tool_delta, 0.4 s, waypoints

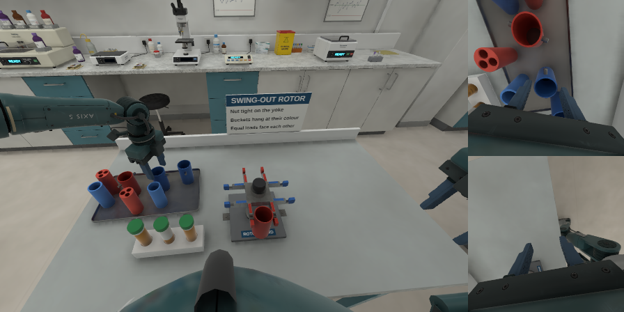R 369 287 153, 0 100 0, 8 0 -100, 53. L -256 422 404, -1 100 0, 28 0 96, 56. Base. Camera 521, 0 67 74, 100 0 0

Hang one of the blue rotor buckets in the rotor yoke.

R500500500 L500500512500500500500
